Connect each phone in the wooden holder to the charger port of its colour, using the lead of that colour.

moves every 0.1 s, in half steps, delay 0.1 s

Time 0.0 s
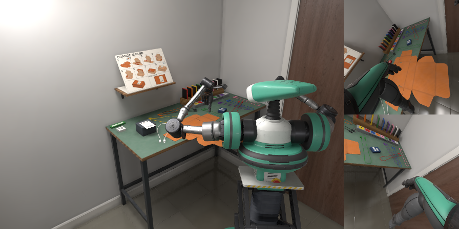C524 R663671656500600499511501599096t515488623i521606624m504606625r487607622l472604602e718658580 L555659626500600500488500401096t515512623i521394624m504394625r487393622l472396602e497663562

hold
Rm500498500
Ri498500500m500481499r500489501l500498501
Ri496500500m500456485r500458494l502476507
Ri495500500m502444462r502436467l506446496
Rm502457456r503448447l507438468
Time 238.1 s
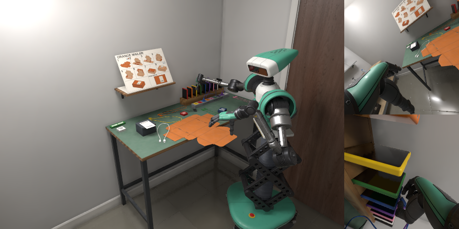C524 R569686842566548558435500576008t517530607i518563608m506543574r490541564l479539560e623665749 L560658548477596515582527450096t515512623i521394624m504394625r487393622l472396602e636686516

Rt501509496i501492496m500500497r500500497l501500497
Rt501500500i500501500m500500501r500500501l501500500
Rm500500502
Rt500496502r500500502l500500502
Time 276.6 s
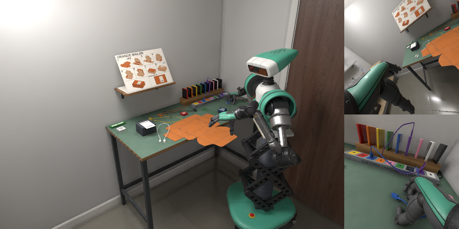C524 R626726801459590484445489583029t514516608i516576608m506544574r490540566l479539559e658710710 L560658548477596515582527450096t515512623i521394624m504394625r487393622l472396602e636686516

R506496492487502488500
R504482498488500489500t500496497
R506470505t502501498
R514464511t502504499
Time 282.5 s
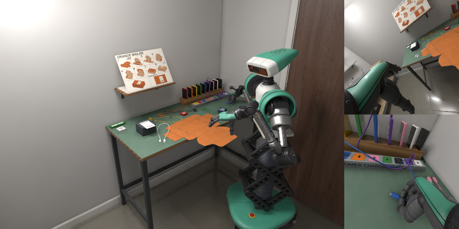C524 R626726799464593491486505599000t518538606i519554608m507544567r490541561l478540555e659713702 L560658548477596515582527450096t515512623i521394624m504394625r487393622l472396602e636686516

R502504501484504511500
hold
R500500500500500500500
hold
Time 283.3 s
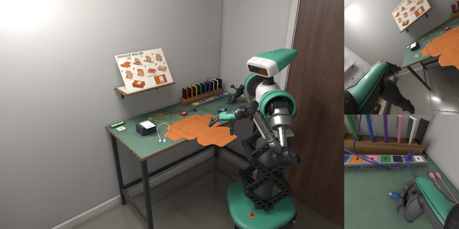C524 R626727799459590486488510599000t518538606i519554607m507544567r490541561l478540555e658712704 L560658548477596515582527450096t515512623i521394624m504394625r487393622l472396602e636686516

R499504504507500500500
R498504506507500500500
R496506505507500500500
R498504506506500502500
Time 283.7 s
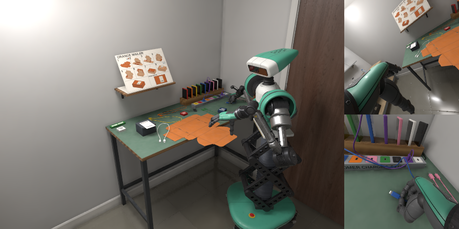C524 R626728800459591490488505599000t518538606i519553607m507544567r490541561l478540555e658713703 L560658548477596515582527450096t515512623i521394624m504394625r487393622l472396602e636686516

R499504504504500501500t500502500
hold
hold
R499504502504500501500t500503499
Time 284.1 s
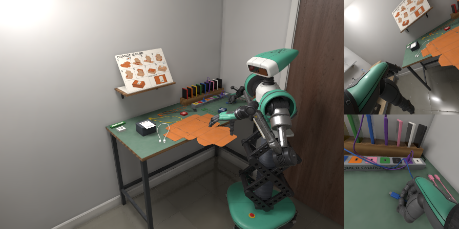C524 R626728801459591492488503599000t518538606i519553607m507544567r490541561l478540555e658713702 L560658548477596515582527450096t515512623i521394624m504394625r487393622l472396602e636686516

R499504504512500501500r500501499
R498504506513500502500m500500499l501500499
R498504506512500501500
R499504504507500500500r500500499
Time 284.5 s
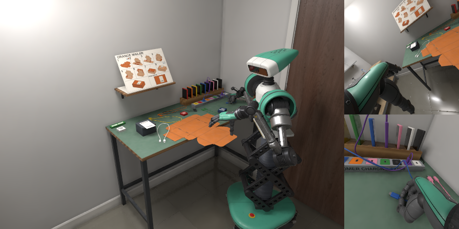C524 R626727802458591500488494599000t518538605i519553607m507544567r490542560l479540554e658714699 L560658548477596515582527450096t515512623i521394624m504394625r487393622l472396602e636686516

hold
hold
R500504500t500504499i500497499
R501504498t501507497i501494497
R501502498500500500500t501510495i502491495m500500499r500501499l500501499
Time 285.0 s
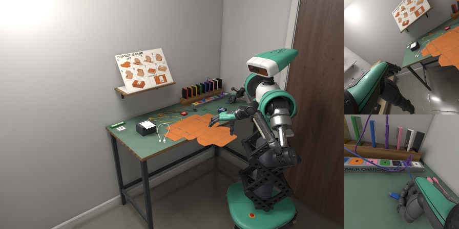C524 R626727802458591501488493599000t518538606i519554607m507544566r490541559l479540554e658714698 L560658548477596515582527450096t515512623i521394624m504394625r487393622l472396602e636686516

Rt501510495i502491494m500501498r500501498l500501498
R500498500t501511495i502490494m500500497
R500492500m500501498r500501498l500501498
R500484500t501509495i502491495m500500498r500501498
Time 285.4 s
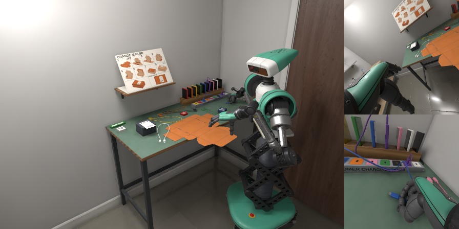C524 R626727802458591501488493599000t518539606i520554608m507545564r490542557l478541552e658714698 L560658548477596515582527450096t515512623i521394624m504394625r487393622l472396602e636686516

R500480500t500505497i500494497
R500486500t500504497i499495497
Rt500504499
Rt501505499i500496498
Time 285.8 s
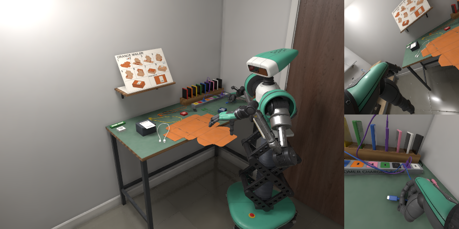C524 R626724802458591501488493599000t517541605i519551607m507545563r490543556l478542551e658714699 L560658548477596515582527450096t515512623i521394624m504394625r487393622l472396602e636686516

Rt501506498i501494497
Rt502507497i502493496
Rt502508496i502491495
Rt502510495i501490494
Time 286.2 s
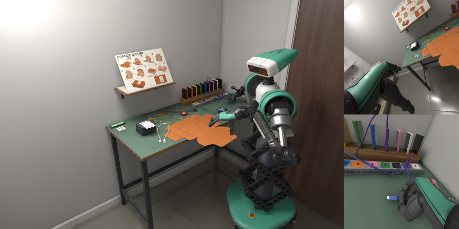C524 R626724802458591501488493599000t517542605i522551607m507545563r490543556l478542551e658714699 L560658548477596515582527450096t515512623i521394624m504394625r487393622l472396602e636686516

hold
Rt502506496i500494495m500500501r500500501l501499501
Rt502497500i500504499m500499506r500497503l501498503
Rt501489502i498513500m500499507r500497506l501497506
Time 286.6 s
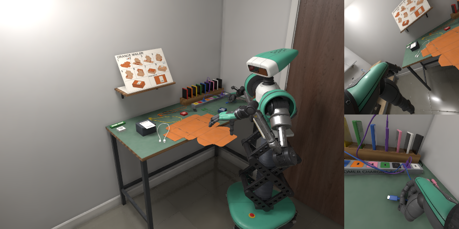C524 R626724802458591501488493599000t516542605i519552607m507544564r490542557l478541552e658714699 L560658548477596515582527450096t515512623i521394624m504394625r487393622l472396602e636686516

Rt501486502i498514501r500499505l500499505
Rm499500506r500500504l500499503
Rt500494500m499500505r500500502l500500502
Rm500500504r500500502
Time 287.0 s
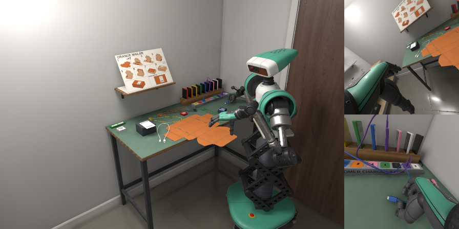C524 R626724802458591501488493599011t517528607i517566608m506543573r490540563l478539557e658714699 L560658548477596515582527450096t515512623i521394624m504394625r487393622l472396602e636686516

Rr500500502l500500502
Rr500500502
Rr500500502l501500502
R497500500500494497500
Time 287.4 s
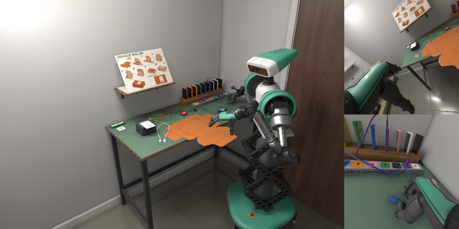C524 R626724802458591501488493599012t517528607i517566608m506543574r490540565l478539559e658714699 L560658548477596515582527450096t515512623i521394624m504394625r487393622l472396602e636686516

R493502500500488493500
R488506499500480490500
R484512498500476487500
R486512499500480490500
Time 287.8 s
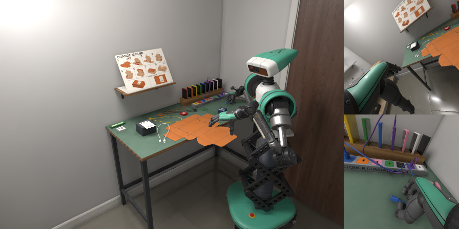C524 R624726801464593496475494597012t517528607i517566608m506544574r490540566l479539560e661712703 L560658548477596515582527450096t515512623i521394624m504394625r487393622l472396602e636686516

R488508499
R494504498
hold
hold
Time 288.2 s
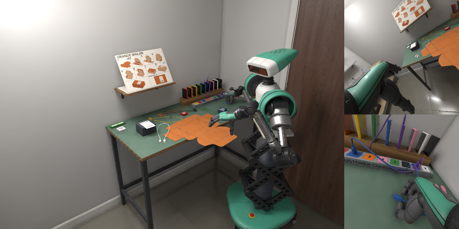C524 R622727801466594495470495595012t517528607i517566608m506544574r490540566l479539560e661712703 L560658548477596515582527450096t515512623i521394624m504394625r487393622l472396602e636686516

hold
R498500503498490503500
R496500509494480505500
R494500511492476507500
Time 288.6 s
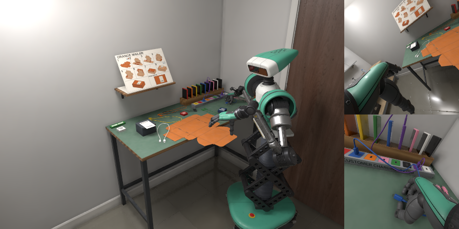C524 R622727801465593490464496593012t517528607i517566608m506544574r490540566l479539560e662711706 L560658548477596515582527450096t515512623i521394624m504394625r487393622l472396602e636686516

R494500511492478507500
R494500511491478508500
R494500511492476507500
R494500511494476508500
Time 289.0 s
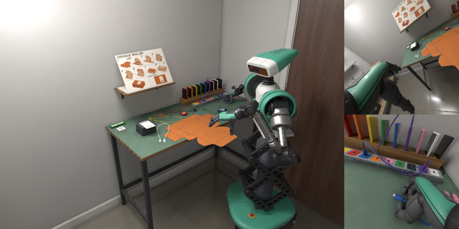C524 R620727803463590478449499586012t517528607i517566608m506544574r490540566l479539560e663708714 L560658548477596515582527450096t515512623i521394624m504394625r487393622l472396602e636686516

R496500509494478508500
R498500503
R502500497497496500500
R504500495
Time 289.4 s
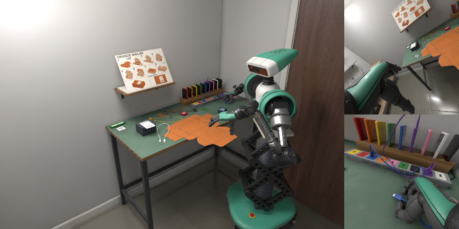C524 R620727804462588472440500580012t517528607i517566608m506544574r490540566l479539560e663706719 L560658549477596515582527450096t515512623i521394624m504394625r487393622l472396602e636686516

R502500497500500500500
hold
hold
hold
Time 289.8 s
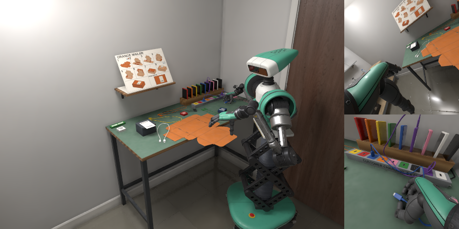C524 R620727803462588472440500580012t517528607i517566608m506544574r490540566l479539560e663706718 L560658548477596515582527450096t515512623i521394624m504394625r487393622l472396602e636686516

hold
R500496500504508501500t500501500
R501494498508516503500t500503499i500497499m500500499l500500499
R501494498511520506500t500506498i501494498m500500497r500500497l500500497
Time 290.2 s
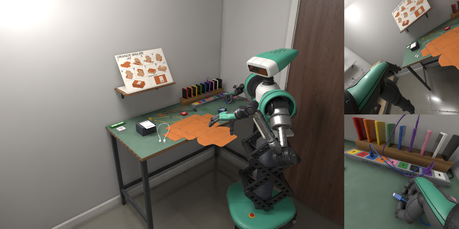C524 R620727803460589476445497583011t517528606i517566608m507544574r490540566l479539560e663707716 L560658548477596515582527450096t515512623i521394624m504394625r487393622l472396602e636686516

R501494498512522504500t500507497i501492497
R500494497510522503500t500499500i500501500m500500501r500500501l500500501
R500496497509518504500r500500502l500500502
R500498500506512502500t500496502
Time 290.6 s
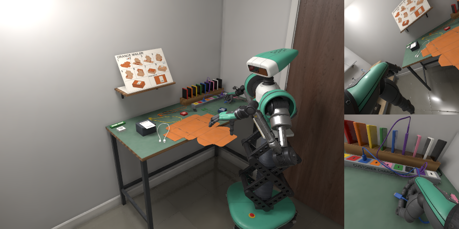C524 R620726803455589490458489590007t517531605i518563607m507543573r490540565l479539559e661711708 L560658548477596515582527450096t515512623i521394624m504394625r487393622l472396602e636686516

Rr500500501
R500500500500500500500
hold
hold
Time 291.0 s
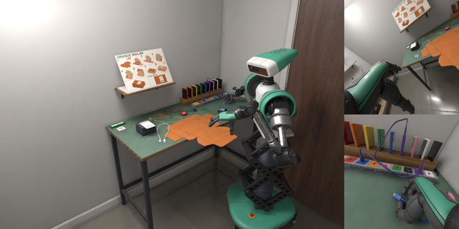C524 R620726804454589491460488591009t517529606i518564607m507543574r490540566l479539560e661711707 L560658548477596515582527450096t515512623i521394624m504394625r487393622l472396602e636686516

hold
R496500499
R493500500
R491500498
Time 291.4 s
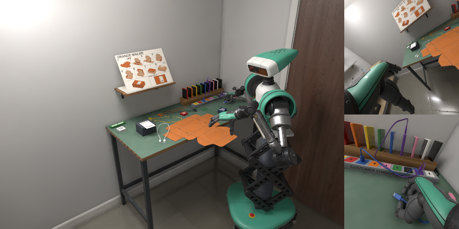C524 R619726803454589491460488591009t517529606i518564607m507543574r490540566l479539560e660711707 L560658548477596515582527450096t515512623i521394624m504394625r487393622l472396602e636686516

R491500498
R494500498
R497500500
hold
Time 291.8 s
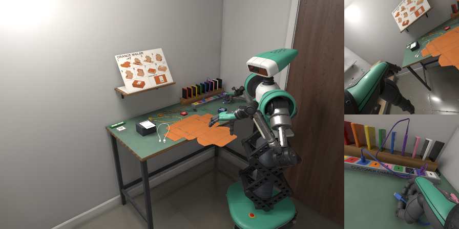C524 R618726803454589491460488591009t517529606i518564607m507543574r490540566l479539560e660711707 L560658548477596515582527450096t515512623i521394624m504394625r487393622l472396602e636686516

R500500500
hold
Rt500503500i500498501
Rt500502499i500499500
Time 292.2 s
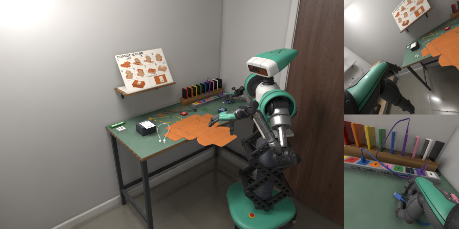C524 R618726803454589491460488591009t517530606i518564608m507543574r490540566l479539560e660711707 L560658548477596515582527450096t515512623i521394624m504394625r487393622l472396602e636686516

Rt500504498i500496498m500500498r500500498l500500498
R499500502t500499500i500499500m500500501r499500500l501500500
Rt500501500i500497500m499500500r500500499
Rt500500501i500500501m500500501r500500501l500500501
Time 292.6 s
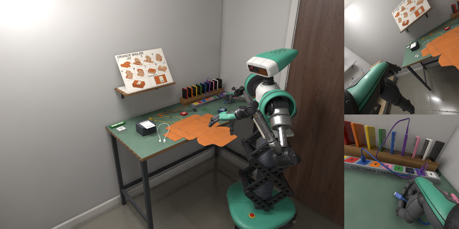C524 R618726803454589491460488591006t517531606i518562607m506543574r490540565l479539559e660711707 L560658548477596515582527450096t515512623i521394624m504394625r487393622l472396602e636686516

Rt500501500i500499500
Rt501503499i501496499m500500498r500500498l500500498
Rt500504500i500495500m500500501r500500501l501500500
Rr500500501l500500501
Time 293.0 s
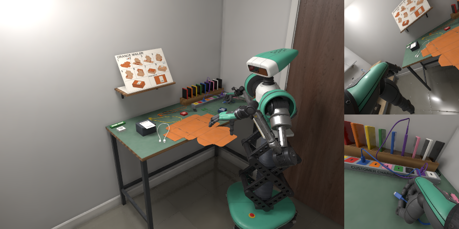C524 R618726803454589491460488591002t518534606i518559607m506543573r490540565l479539558e660711707 L560658548477596515582527450096t515512623i521394624m504394625r487393622l472396602e636686516

Rt500500501i500499500r500500501l500500501
Rt501503499i501497498m500500499r500500499l500500499
Rt501504498i501496498m500500497r500500497l501500497
Rt500503499i500497499
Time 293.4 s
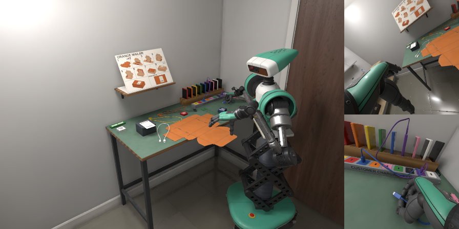C524 R618726803454589491460488591001t518535606i519558608m506543573r490540565l479539558e660711707 L560658548477596515582527450096t515512623i521394624m504394625r487393622l472396602e636686516

Rt500502499i500497499m500500497r500500497l501500497
Rm500500497r500500497
Rt500503499m500500497l500501498
hold
Rm500501498r500501498l500501499
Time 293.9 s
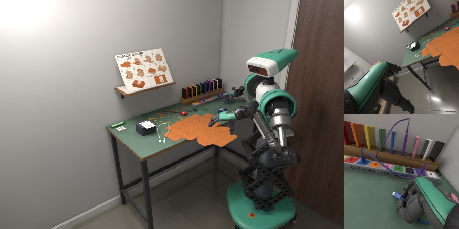C524 R618726803454589491460488591001t518535606i518558608m507543568r490540561l479540555e660711707 L560658548477596515582527450096t515512623i521394624m504394625r487393622l472396602e636686516

Ri501497498
Ri501496498m500501498l500501499
R500498500r499501499
R500496500r499501499l500500499
R500494500t500504498m500500499l500500499
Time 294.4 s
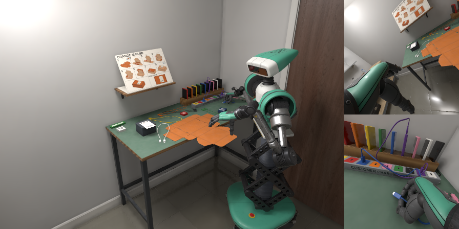C524 R618726803454589491460488591001t518535606i519558608m507544566r490541559l478541554e660711707 L560658548477596515582527450096t515512623i521394624m504394625r487393622l472396602e636686516

R502488501r500501499
R502482501m500500499r500501499
R500484500m500500499r500501499
Rm500500499r500500499l500500499
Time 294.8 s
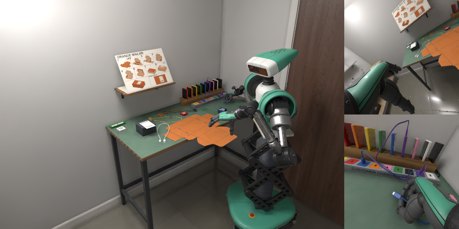C524 R618723804454589491460488591001t517535606i519558608m507544565r490542558l478541553e660711708 L560658548477596515582527450096t515512623i521394624m504394625r487393622l472396602e636686516

Rm500500499r500500499
hold
R500498500
R500486500
R500472500
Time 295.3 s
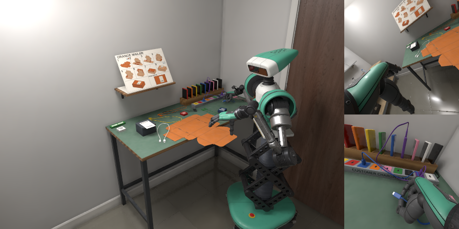C524 R618723803454589491460488591001t517535606i519558608m507544564r490542557l478541552e660711708 L560658548477596515582527450096t515512623i521394624m504394625r487393622l472396602e636686516

R502452497
R506436492
R502420484501496498500e503490522
R490412477501490496500i501495497e502486531
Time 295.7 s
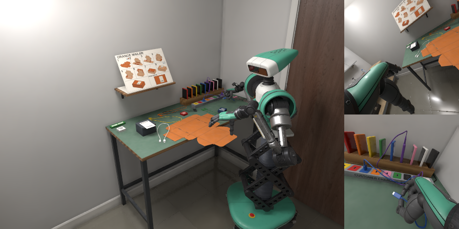C524 R619712802455589492460488591001t517535606i519558608m507544564r490542557l478541552e661709711 L560658548477596515582527450096t515512623i521394624m504394625r487393622l472396602e636686516

R459420474502480487500t501505498m500500499r500501499l501501499
R426436475503470480500t501506497i501494497
R402450474503462472500t501507497i501493497
R392462474504460468500i501492496m500501499r500500499
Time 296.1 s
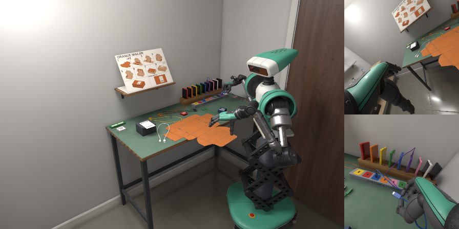C524 R608696797466593487444491582001t518535606i519558608m507544564r490543557l478542551e661703723 L560658548477596515582527450096t515512623i521394624m504394625r487393622l472396602e637686516

R400472473509466462500t500508496
R416482472512472457500t501508496
R429490471514480451500
R440496473517486448500
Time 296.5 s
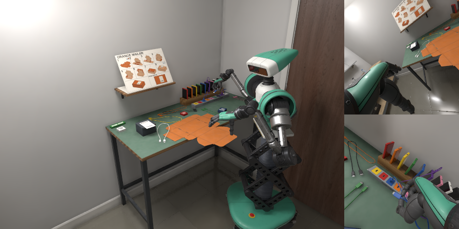C524 R590692791499599489426507567001t518535606i518558608m507545563r490543556l479542551e657691738 L560658548477596515582527450096t515512623i521394624m504394625r487393622l472396602e637686516

R453498480521492448500
R466500489523500450500
R481500498526506452500i501493496
R491500506529510454500t500505498i501495498
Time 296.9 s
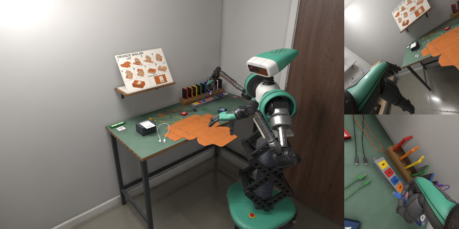C524 R582691788537593504430525567001t518535606i518558608m507545563r490543556l479542551e652677749 L560658548477596515582527450096t515512623i521394624m504394625r487393622l472396602e637686516

R494500508530512457500t500503498i501496498
R494500508528512459500m500499501r500500501l500500501e472416531
R498500506521510468500t500504498m500499502e478414526
R501500506514508481500t501505498i501495498m500499501e487428518
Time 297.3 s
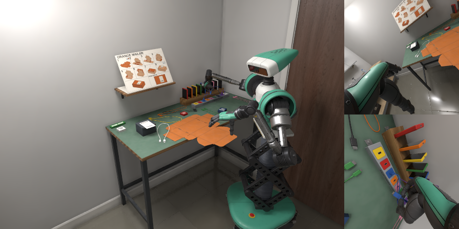C524 R582691790565574518445530578001t518535606i519558608m507545563r490543557l478542551e646660756 L560658548477596515582527450096t515512623i521394624m504394625r487393622l472396602e637686516

R502502501506504492500t501506497i501494497
Rt501505498i501495498m500501499r500500499l500500499
R500500500t500504499i500496498
Rm500500501r499500500l501499500
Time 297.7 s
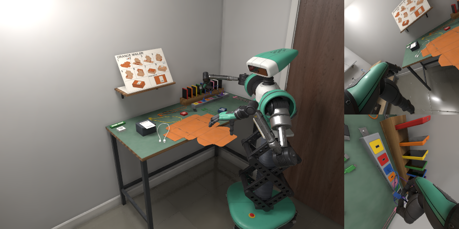C524 R583691791570569519449530581001t518535606i519557608m507545564r490543557l478542551e646655757 L560658548477596515582527450096t515512623i521394624m504394625r487393622l472396602e636686516

Rr500500501l501499501 L500498500
R500490500e498496499 L500490500e500490500
R500474500e498490496 L503474500e502476501
R501456498e499482494 L503456500e502460501
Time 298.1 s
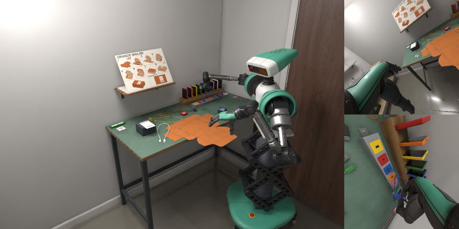C524 R583689791570569519449530581001t517535607i518557608m507545565r490543557l479541552e645654756 L560657548477596515582527450096t515512623i521394624m504394625r487393622l472396602e636684516

R503446500e498476493 L503446500e501448498
R503444500e495472494 L503444500e502444497
R500452500e495470494 L500450500e504450498
R498458499e498472493 L497458500e504456501
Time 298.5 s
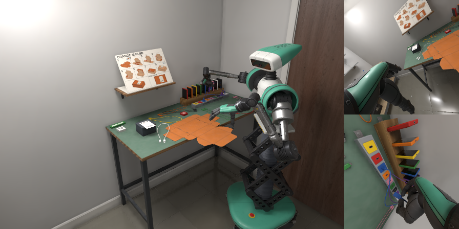C524 R583678791569570519449530581001t517535607i518557608m507545565r490543558l479541552e645648755 L561645548477596515582527450096t515512623i521394624m504394625r487393622l472396602e636673515

R498460499e495472494 L497460500e504456501
R500460500e496474492 L498460499e506456502
R500468500e497476490 L500468500e511462506
R500484500e496488492 L500484500e510478507
